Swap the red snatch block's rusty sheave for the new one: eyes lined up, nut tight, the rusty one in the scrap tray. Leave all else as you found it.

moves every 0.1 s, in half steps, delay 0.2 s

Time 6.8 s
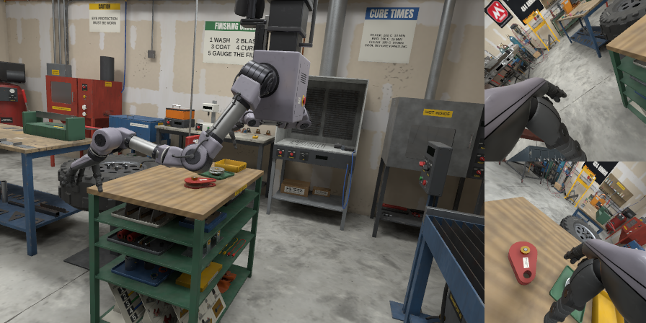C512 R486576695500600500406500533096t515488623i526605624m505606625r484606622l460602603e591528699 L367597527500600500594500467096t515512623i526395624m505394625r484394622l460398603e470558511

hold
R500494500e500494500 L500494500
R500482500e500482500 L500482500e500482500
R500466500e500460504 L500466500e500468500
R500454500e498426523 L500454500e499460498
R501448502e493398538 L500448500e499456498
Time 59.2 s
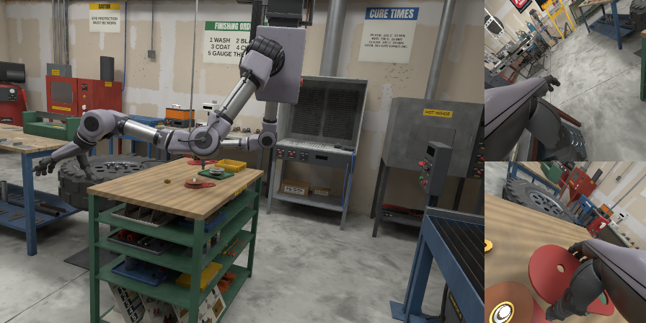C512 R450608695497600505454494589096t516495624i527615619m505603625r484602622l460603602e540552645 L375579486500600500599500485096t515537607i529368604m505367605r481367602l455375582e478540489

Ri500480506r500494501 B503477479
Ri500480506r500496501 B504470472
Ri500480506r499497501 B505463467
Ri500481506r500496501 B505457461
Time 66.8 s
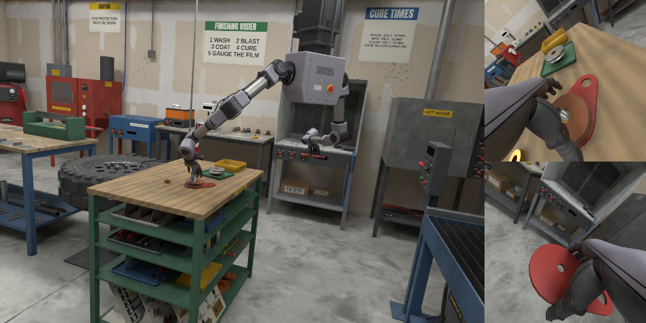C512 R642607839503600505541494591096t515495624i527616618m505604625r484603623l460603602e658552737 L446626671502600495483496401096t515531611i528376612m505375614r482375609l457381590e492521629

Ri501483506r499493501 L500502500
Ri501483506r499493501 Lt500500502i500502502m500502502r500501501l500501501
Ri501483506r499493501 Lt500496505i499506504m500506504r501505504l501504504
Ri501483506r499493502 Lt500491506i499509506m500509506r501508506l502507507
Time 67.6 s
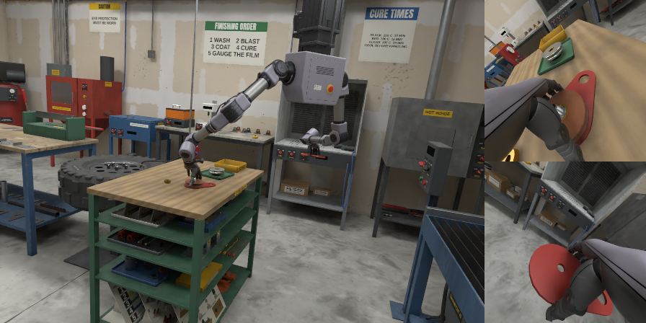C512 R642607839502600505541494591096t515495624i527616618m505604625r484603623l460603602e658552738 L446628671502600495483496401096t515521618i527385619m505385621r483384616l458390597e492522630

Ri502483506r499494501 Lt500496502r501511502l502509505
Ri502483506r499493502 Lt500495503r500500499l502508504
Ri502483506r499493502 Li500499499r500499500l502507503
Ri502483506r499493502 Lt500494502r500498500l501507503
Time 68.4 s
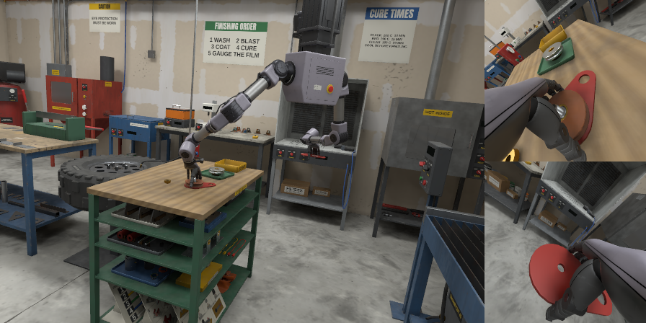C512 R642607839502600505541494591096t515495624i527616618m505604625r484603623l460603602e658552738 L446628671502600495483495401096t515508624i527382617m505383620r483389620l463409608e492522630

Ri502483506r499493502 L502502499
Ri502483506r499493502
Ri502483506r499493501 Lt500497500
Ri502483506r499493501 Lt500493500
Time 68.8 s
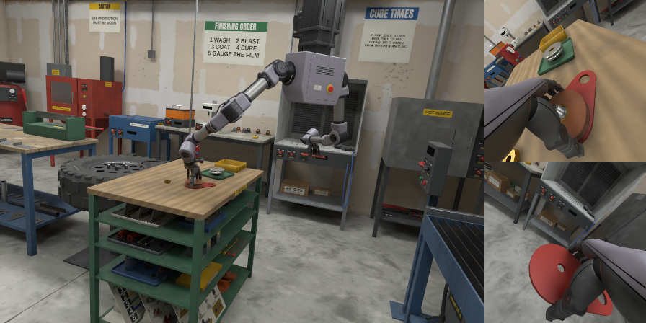C512 R642607840502600505541494591096t515495624i527616618m505604625r484603623l460603602e658552738 L446628671502600495483495402096t515503625i527382617m505383620r483389620l463410608e492522630

Ri502483506r499494501 Lt500490500
Ri502483506r499493502 Lt500499500i500501501m500502501r500501500l499495498
Ri502483506r499493502 Lt500491501i500507504m500506502r500503501l497485493
Ri502483506r499493502 Lt501476499i499514505m500510502r500505501
Ri502484506r499493501 Lt502461494i499520506m500513502r500507502
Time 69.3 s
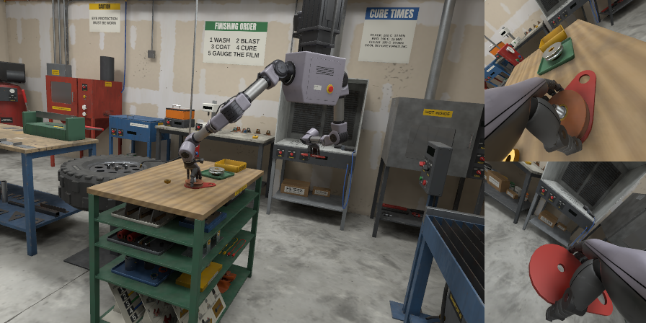C512 R642608839502600505541494591096t515495624i527616618m505604625r484603623l460603602e658552738 L446628670502600495483495401096t515497625i527383617m505384620r483389620l462407607e492522630

Rt498526501i502484506r499493501 Lt502463494i499519505m500511502
Ri502483506r499494501 Lt503461493i499521507m500515504l500503502
Ri502483506r499493502 Li499521507
Rt499526501i502483506r499493502 Li499521507l500503502
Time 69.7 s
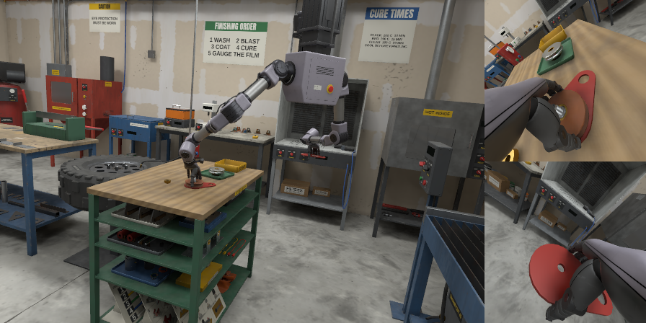C512 R642608839502600505541494591096t515495624i527616618m505604625r484603623l460603602e658552738 L446628670502600495483495402092t515494625i527386619m505387621r484390620l460395602e492522630

Ri502483506r499492502
Ri502483506r499493502
Ri502483506r499493502
Ri502483506r499493502
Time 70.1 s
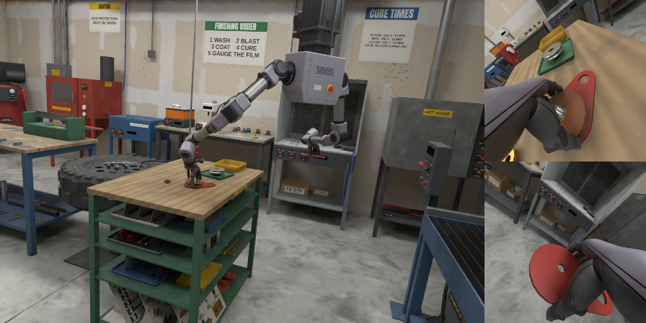C512 R642608839502600505541494591096t514495624i527616618m505604625r484603623l460603602e658552738 L446628670502600495483496402093t515494625i527386619m505387622r484390620l460399604e492522630

Rt500526501i502483506r499492501 L500494500502498499500
Ri502483506r499492501 L500490500
Ri502483506r499493501 L498486501504500500500
Ri502483506m500482501r499493502 L498480501t504460493i499520506m500514503r500506502
Ri502483506r499493502 L498478501
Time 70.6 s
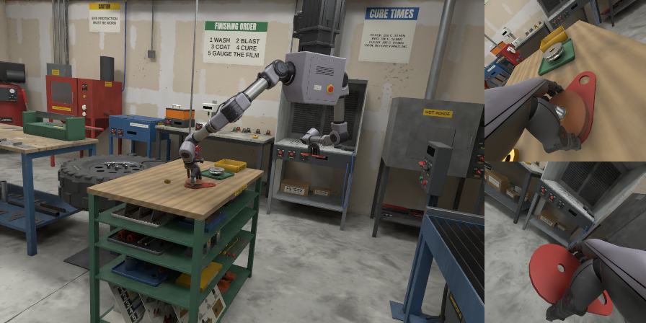C512 R642607839503600505541494591096t515495624i527616618m505604625r484603623l460603602e658552738 L447628670503600497484497401093t515495625i527386620m505387622r484391620l460399604e492521629

Ri502483506r499492502 L498478501503500501500
Ri502483506r499493502 L498472501
Ri502483506r498493502 L498472501
Ri502483506r498493502 L497474499
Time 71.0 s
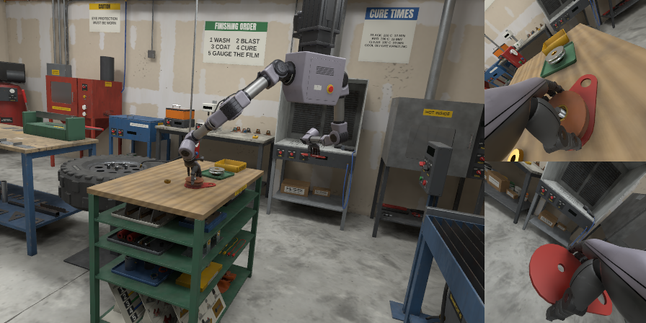C512 R642607839503600505541494591096t515495624i527616618m505604625r484603623l460603602e658552738 L447624670503600498484498401093t515495625i527386620m505387622r484391620l460399604e490517626

Ri502483506r499492501 L497476502i499519506m500513502r500507502
Ri502483506r499492501 L497464502
Ri502483506r498493501 L499450506i499519506r500506502
Ri502483506r498493502 L503446517t502460493i499520506r500506502
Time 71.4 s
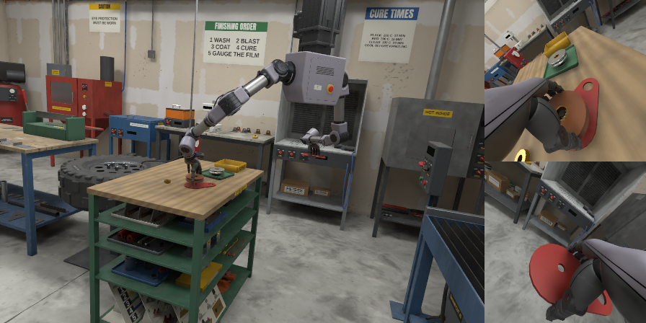C512 R642607840503600505541494591096t515495624i527616618m505604625r484603623l460603602e658552738 L447619670503600498484498401093t516495625i527386620m505387622r484391620l460399604e488511623

Ri502483506r498493502 L511452536i499519506r500507502
Ri502483506r498492502 L522468562502498499500i499519506r500507502
Ri502483506r498493502 L533482586502496499500i499519506r500507502
Ri502483506r498493502 L541492602502496499500i500519506r500507502
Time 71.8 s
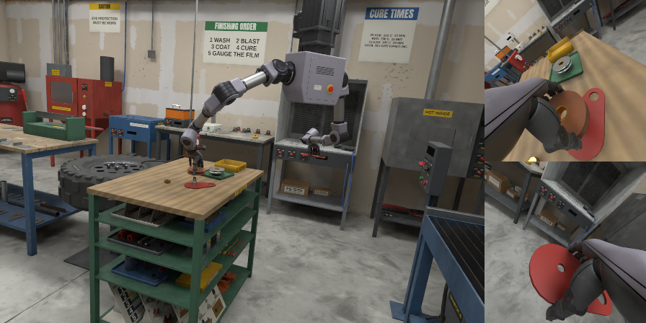C512 R642608839502600505541494591096t515495624i527616618m505604625r484603623l460603602e658552738 L449610677503600497484498401093t516495625i527386620m505387622r484391620l460399604e483501621

Ri502483506r498493502 L543496613500496500500i500519506r500507502
Ri502483506r498492501 L540498616501496502500i500519506r500507502
Ri502483506r498492501 L541498618501496502500i500519506r500507502
Ri502483506r498493501 L542498615501496502500i500519506r500507502
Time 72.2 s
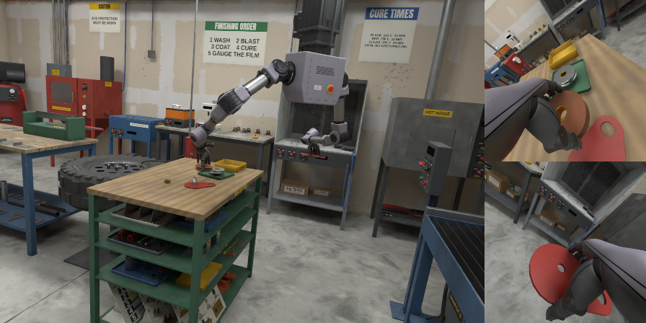C512 R642607839503600505541494591096t515495624i527616618m505604625r484603623l460603602e658552737 L459610700504600497487497401093t516495625i527386620m505387622r484391621l460399604e493518624

Ri502483506r498493502 L542496615501496502500i500519506r500507502
Ri502483506r498493502 L542496615501496502500i500519506m500512502r500507502
Ri502483506r498492502 L541496614501496502500i500519506r500507502
Ri502483506r498493502 L542498615501496502500i500519506r500507502
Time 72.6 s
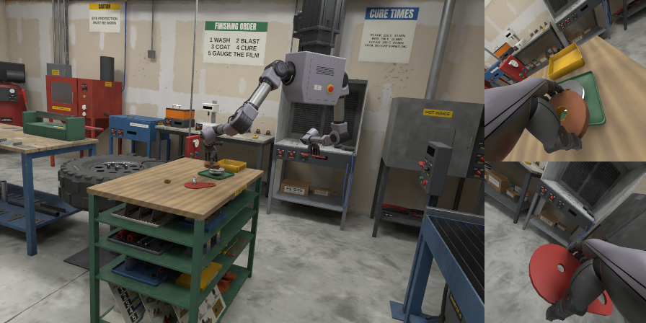C512 R642607839503600505541494591096t515495624i527616618m505604625r484603623l460603602e658552737 L468611724503600496490496401093t516495625i527386620m505387622r484391621l460399604e508539640

Ri502483506r498493502 L543496617501496502500i500519506r500507502
Ri502483506r498493502 L541496614501496502500i500519506r500507502
Ri502483506r498492501 L540496612501496502500t501460493i500518506r500507502
Ri502483506r498492501 L543496613503496501500i500518506r500507502
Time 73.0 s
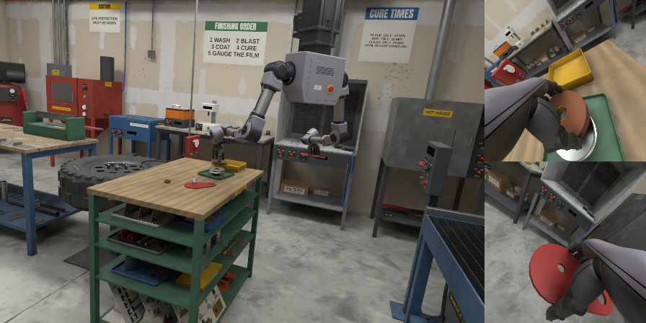C512 R642607839503600505541494591096t515495624i527616618m505604625r484603623l460603602e658552737 L477612749503600495494495400093t516495625i527386620m505387622r484391620l460399604e522551665

Ri502483506r498492501 L544496614503496501500i500518506r500508502
Ri502483506r498493502 L543496613501496502500i500518506r500508502
Ri502483506r498493502 L541496614t503460493i500518506r500508502
Ri502483506r498492502 L538494606501498502500i500518506r500508502
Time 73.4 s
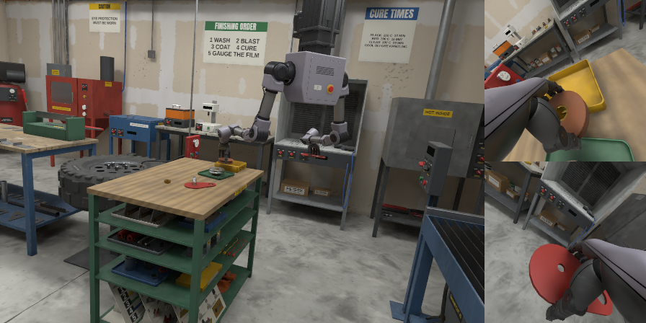C512 R642608839503600505541494591096t515495624i527616618m505604625r484603623l460603602e658552737 L487613773504600495497495400093t515494625i527386620m505386622r484391620l460399604e532552689

Ri502483506r498493502 L532494588501496502500i500518506r500508502
Ri502483506r498493502 L521494560i500518506r500508502
Ri502483506r498493502 L514494536i500518506r499508502
Rt500525501i502483506r498492501 L505494518i500518506r499508502
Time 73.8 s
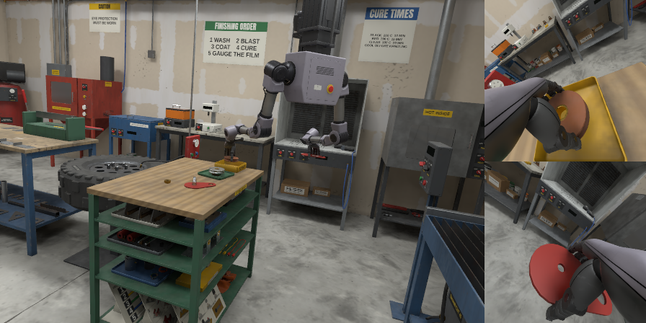C512 R642607839503600505541494591096t515495624i527616618m505604625r484603623l460603602e658552737 L494613791504600494499494400093t515494625i527385620m505386622r484391620l460399604e536548706

Ri502483506r498492501 Li500518506r499508502
Ri502483506r498492501 Li500518506r499507502
Ri502483506r498493502 L498492501i500518506r499507502
Ri502483506r498493502 Li500518506r499507502
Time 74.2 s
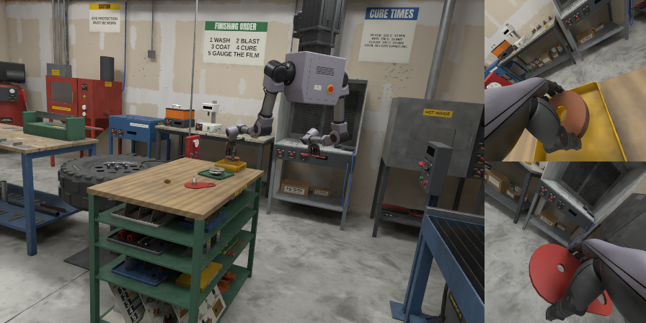C512 R642608839503600505541494591096t515495624i527616618m505604625r484603623l460603602e658552738 L495614793503600495499495400093t515494625i527385620m505386622r484391620l460399604e536547708

Ri502483506r498493502 Li500518506r499508502
Ri502483506r498493502 Li500518506r499508502
Ri502483506r498493502 Li501518506m500512502r499508502
Ri502483506r498493501 Li501518506r499507502
Ri502483506r498492501 Li501517506r499507502
Ri502483506r498493501 L498492504i501517506r499508502
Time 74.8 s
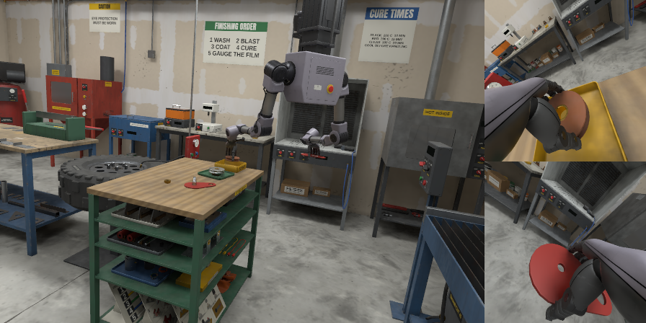C512 R642608839503600505541494591096t515495624i527616618m505604625r484603623l460603602e658552738 L495614793503600495499495400093t515494625i527385620m505386622r484391620l460399604e536547708

Ri502483506r498493502 L497492507i501517506r499508502
Rt499525501i502483506r498493502 Li501518506r499508502
Ri502483506r498493502 Li501518505r499508502
Ri502483506r498493502 Li501517505r499508502
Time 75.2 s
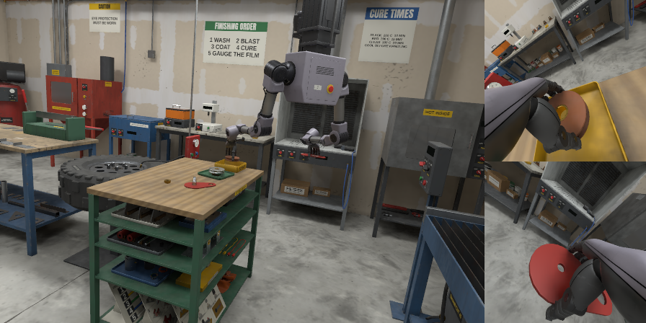C512 R642608839503600505541494591096t515495624i527616618m505604625r484603623l460603602e658552738 L495613794503600495499495400094t515494625i527385620m505386622r484391620l460399604e536547708

Ri502483506r498493502 Li501517505r499508502
Ri502483506r498492501 L496496500503500501500t503460493i501517506r499508502
Ri502483506r498492501 L491504494i501517506r499508502
Ri502483506r498493501 L488520489i501517506r499508502
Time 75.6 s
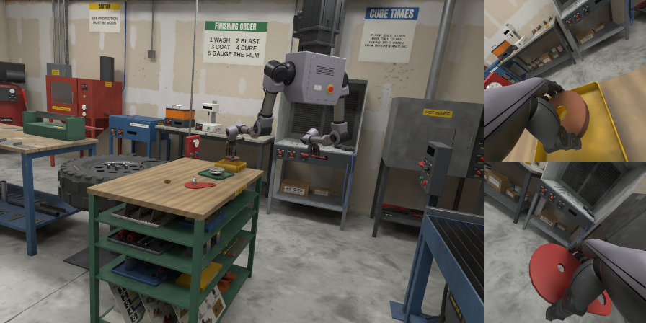C512 R642608839503600505541494591096t515495624i527616618m505604625r484603623l460603602e658552738 L494614794503600495499495400093t515494625i527385619m505386622r484391620l460399604e536547708

Ri502483506r498493502 L487540487i501517506m500512502r499508502
Ri502483506r498493502 L489548490503500501500i501517506r499508502
Ri502483506r498493502 L493546497i501517506r499507502
Rt498525501i502483506r498493502 L497534502i501517505r499507502
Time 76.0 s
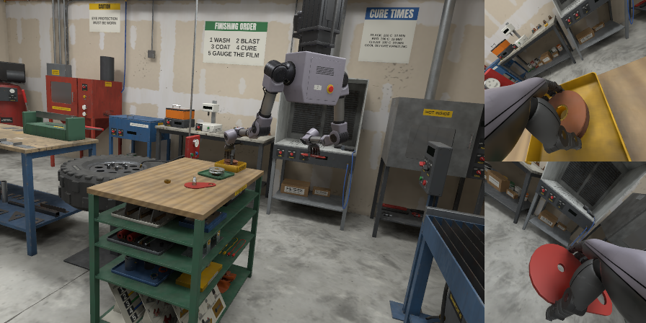C512 R642608839503600505541494591096t515495624i527616618m505604625r484603623l460603602e658552738 L492623790503600496499496400094t516494625i527385619m505386622r484391620l460399604e533547707

Ri502483506r498493502 L499518506i501517505r499508502
Ri502483506r498492501 L498504504i501517505m500511502r499508502
Ri502483506r498492501 Li501516505r499508502
Ri502483506r498492501 Li501516505r499508502
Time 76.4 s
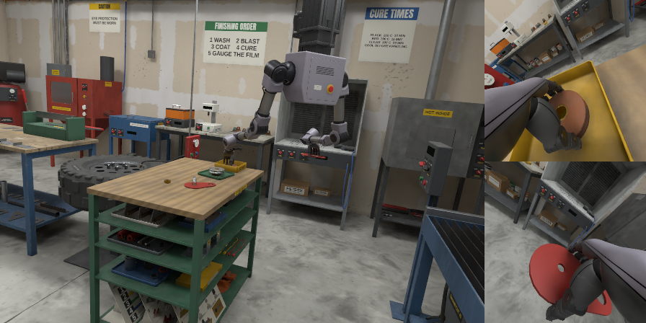C512 R642608839503600505541494591096t515495624i527616618m505604625r484603623l460603602e658552738 L492629791503600496499496400093t516494625i527385619m505386622r484391620l460399604e531545710

Ri502483506r498493502 Li501516506r499508502
Rt499525501i502483506r498492502 Li501516506r499508502
Ri502483506r498492502 L499504503500500500500t501480499i501508503m500506501r499504501
Ri502483506r498492502 Lt500501500i500501500m500501500r500501500
Ri502483506r498493502 Li500500499m500499500r500499500
Ri502483506r498493502 Li500499499m500499499r500498499l500499499
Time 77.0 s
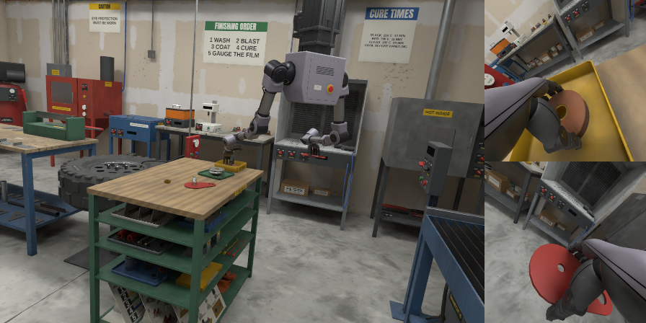C512 R642608839502600505541494591096t515495624i527616618m505604625r484603623l460603602e658552738 L492629791503600496499496400094t516495625i527385619m505386622r484391620l460399604e530545710

Ri502483506r498492502 Lt500499500i500499499m500498499l500498499
Ri502483506r498492502 Li500498499m500498499r500498499
Ri502483506r498492501 L501500502t500502499i501495497m500495497r499495497l499494496
Ri502483506r498492501 L500500504t499499499i501492494m500493494r499492495l498492494
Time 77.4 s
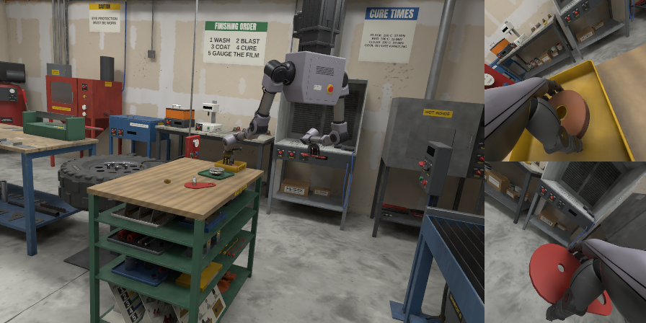C512 R642608839502600505541494591096t515495624i527616618m505604625r484603623l460603602e658552738 L492629791503600496499496400096t516497624i527383618m505384621r483389619l460399604e530545710

Ri502483506r498492501 Lt499501499i501491492m500491492r499493495
Ri502483506r498493502 Lt499504500i501490491m500490492r499493494l498489492
Ri502483506r498492502 L502500503t499511500i501492492m500490491r499489491l497488489
Ri502483506r498492502 Lt500512500m500495495r499492493l498490491
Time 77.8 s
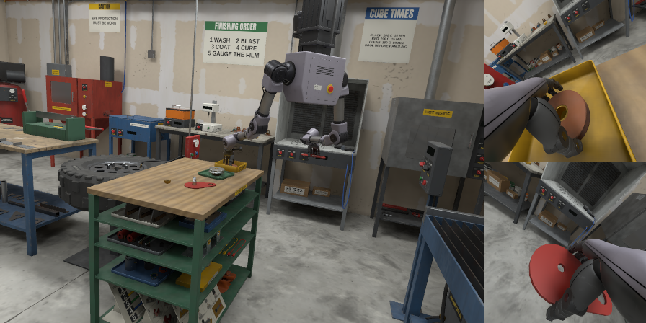C512 R642608839502600505541494591096t515495624i527616618m505604625r484603623l460603602e658552738 L492629791503600496499496400096t516498623i528375611m505376614r483381614l459393600e530545710

Ri502483506r498492502 L499496503t500513498m500496495r499491493l499495495
Ri502483506r498493502 L498490501t500511496r500496496l499497497
Ri502483506r498493502 L500476500m500499499r500498499l499497497
Ri502483506r498492502 L503456501m500501501r500501501
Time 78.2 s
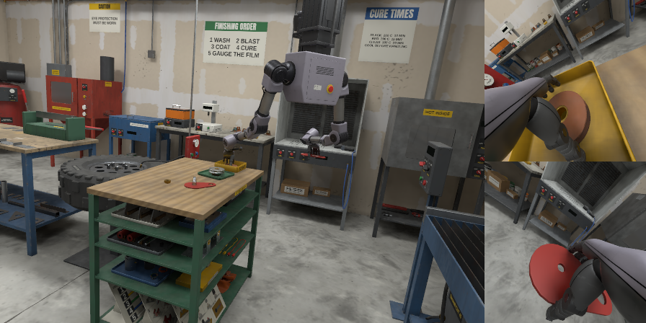C512 R642608839502600505541494591096t515495624i527616618m505604625r484603623l460603602e658552738 L492628792503600496499496400096t515513623i529368604m505368606r481370605l457384593e530545710

Ri502483506r498492502 L498442494m500502502r500502502l500499499
Ri502483506r498492501 L492436479m500502503r500503502l500501501
Ri502483506r498492501 L483446454499502498500t500508496i500503503m500502502r500503503l500500499
Ri502483506r498492501 L473462427499504498500t500512491i499505505m500505504r500504504l500499499
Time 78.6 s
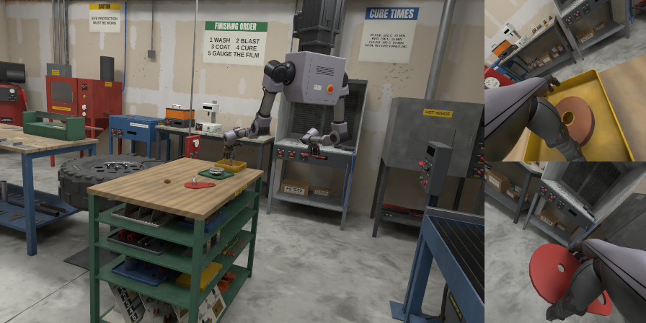C512 R642607839502600505541494591096t515495624i527616618m505604625r484603623l460603602e658552738 L491618790503600496499496400096t515519620i529368604m505369607r481371605l457382590e534548705

Ri502483506r498493502 L464476405500506500500m500505504
Rt500525501i502483506r498492502 L458488392500506500500i500504504m500504504
Ri502483506r498492502 L453494385499508498500t501501499m500500501
Ri502483506r498493502 L453494385499508498500t500497502i500501500m500500499
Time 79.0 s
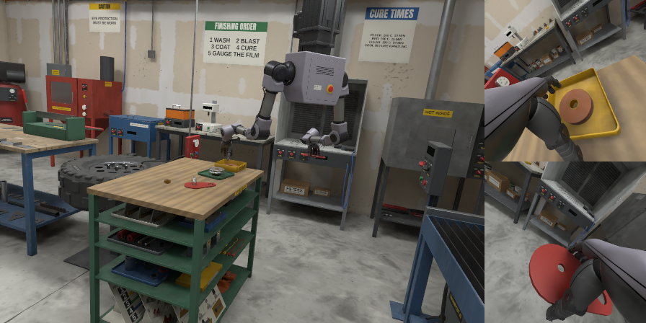C512 R642608839502600505541494591096t515495624i527616618m505604625r484603623l460603602e658552738 L485611774502600496496497400096t514530612i528373609m505374611r482375609l456381589e530552686

Ri502483506r498493502 L457494390499506498500t500501500i500502502m500501501
Rt499525501i502483506r498493502 L464496402499506498500
Ri502483506r498492501 L472496426m500501501
Ri502483506r498492501 L480498449500502500500
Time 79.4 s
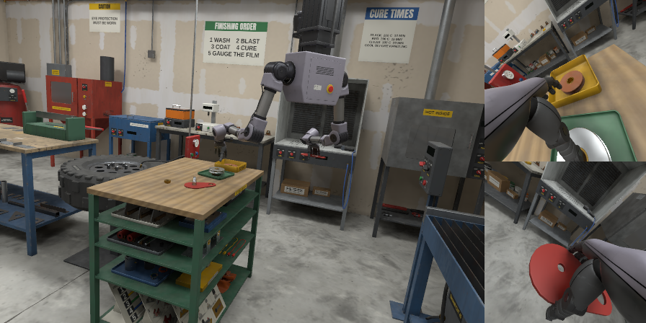C512 R642608839502600505541494591096t515495624i527616618m505604625r484603623l460603602e658552738 L476609749503600496491496400096t515529612i528375611m505374612r482375610l456381589e519550663

Ri502483506r498493501 L490500476
Ri502483506r498493502 L497500492
Ri502483506r498493502
Ri502483506r498492502
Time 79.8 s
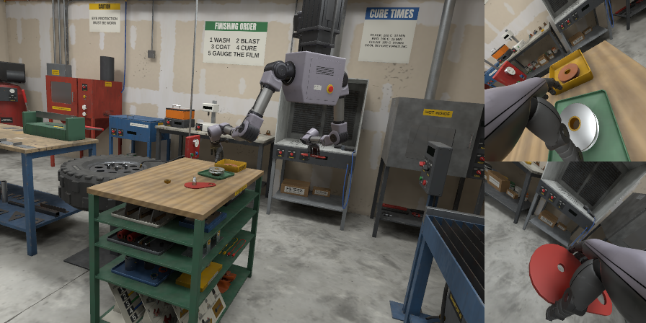C512 R642608839502600505541494591096t515495624i527616618m505604625r484603623l460603602e658552738 L472609740502600496489496401096t515531612i528376612m505375613r482375610l456381589e515548655

Ri502483506r498493502
Ri502483506r498493502
Ri502483506r498493502
Ri502483506r498492501
Ri502483506r498492501
Ri502483506r498492501
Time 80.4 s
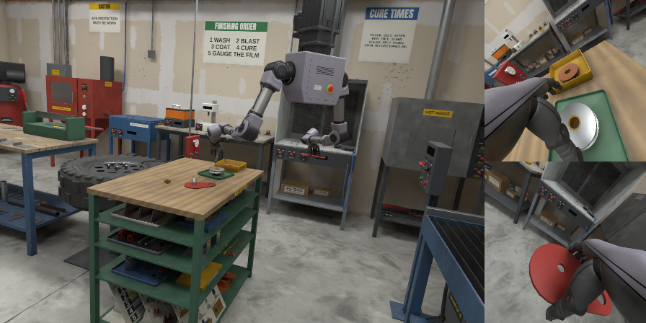C512 R642608839502600505541494591096t515495624i527616618m505604625r484603623l460603602e658552738 L472609740503600496489496401096t515531612i528376612m505375613r482375610l456381589e515548655

Ri502483506r498493502
Ri502483506r498493502
Ri502483506r498493502 L500500500
Ri502483506r498492502 L502500499
Rt498525501i502483506r498492502
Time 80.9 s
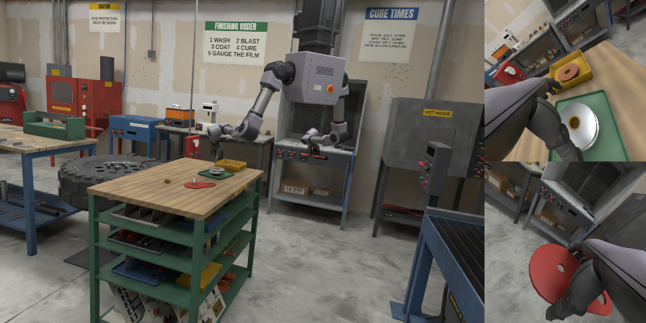C512 R642608839502600505541494591096t515495624i527616618m505604625r484603623l460603602e658552738 L472609740503600496489496401096t515531612i528376612m505375613r482375610l456381589e515548655

Ri502483506r498492501
Ri502483506r498493501
Ri502483506r498493501
Ri502483506m500481501r498492502 L500502500
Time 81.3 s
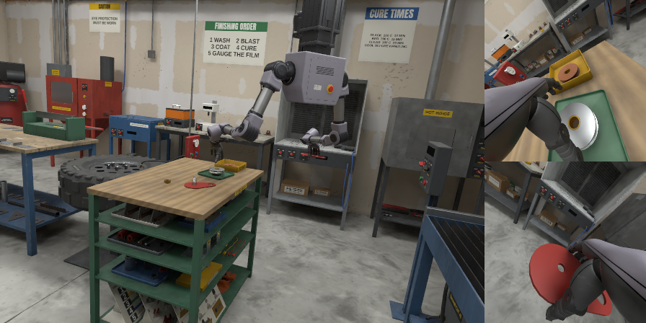C512 R642608839502600505541494591096t515495624i527616618m505604625r484603623l460603602e658552738 L472609740503600496489496401096t515531612i528376612m505375613r482375610l456381589e515548655

Ri502483506r498492502 L499512498
Ri502483506r498492502 L499524498
Ri502483506r498493502 L499540498501502497500
Ri502483506r498493502 L499550498
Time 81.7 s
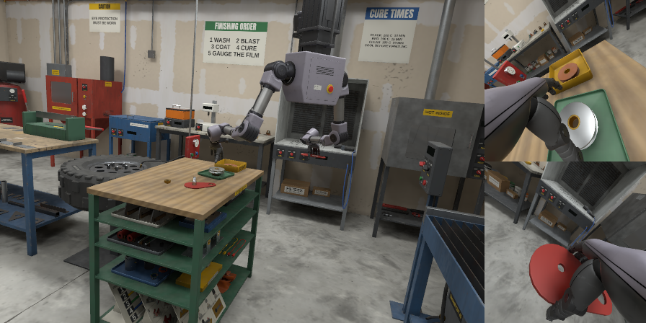C512 R642608839502600505541494591096t515495624i527616618m505604625r484603623l460603602e658552738 L472611739503600496489496401096t515531612i528376612m505375613r482375610l456381589e515548655

Rt499524501i502483506r498492502 L499550498
Ri502483506r498492502 L500542500
Ri502483506r498492502 L500530500
Ri502483506r498492501 L500518500
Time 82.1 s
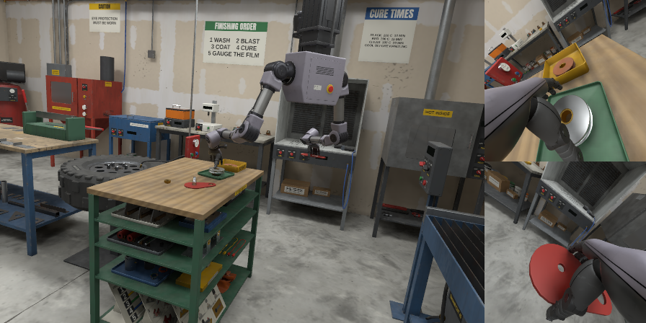C512 R642607839503600505541494591096t515495624i527616618m505604626r484603623l460603602e658552737 L472621739504600496488496401096t515531612i528376612m505375613r482375610l456381589e516549660

Ri502483506r498492501 L500508500
Ri502483506r498492501
Ri502483506r498492502 L501500502
Ri502483506r498492502 Lt500498504i500504503m500503503r500504503l501504504
